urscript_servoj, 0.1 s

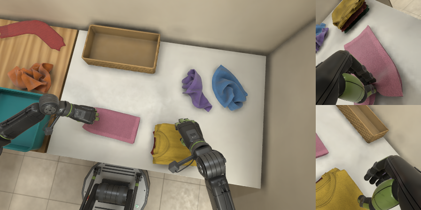R joints 102 79 -94 103 99 -60 1, 475 -356 187, -4 8 -100, 91 41 0, 33, tips 15 23 124, 21 71 125, 4 71 125, -12 71 121, -27 73 109. L joints 68 32 -72 84 100 -69 -52, 483 64 45, 0 1 -100, 11 99 1, 2, tips 14 -33 125, 21 -50 125, 4 -51 125, -12 -47 121, -27 -49 110. Torso joints 350. Base. Camera 445 -271 897, 19 3 -98, 15 -99 0
servoj([1.7853, 1.3789, -1.6441, 1.7929, 1.7271, -1.0534, 0.0097]) # right
rq_move(169) # right
set_thumb([0.015, 0.023, 0.124]) # right
set_index([0.021, 0.071, 0.125]) # right
set_middle([0.004, 0.071, 0.125]) # right
set_ring([-0.012, 0.071, 0.121]) # right
set_little([-0.027, 0.073, 0.109]) # right
servoj([1.1918, 0.5640, -1.2638, 1.4715, 1.7383, -1.2115, -0.9142]) # left
rq_move(250) # left
set_thumb([0.014, -0.033, 0.125]) # left
set_index([0.021, -0.050, 0.125]) # left
set_middle([0.004, -0.051, 0.125]) # left
set_ring([-0.012, -0.047, 0.121]) # left
set_little([-0.027, -0.049, 0.110]) # left
set_torso([0.350])
set_base([0.000, 0.000, 0.0000])

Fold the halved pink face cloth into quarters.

rq_move(168) # right
set_ring([-0.013, 0.071, 0.121]) # right
servoj([1.2483, 0.5289, -1.2773, 1.4885, 1.7077, -1.2483, -0.8321]) # left
rq_move(254) # left
set_thumb([0.023, -0.085, 0.093]) # left
set_index([0.018, -0.022, 0.110]) # left
set_middle([0.005, -0.036, 0.117]) # left
set_base([0.000, 0.000, 0.0002])
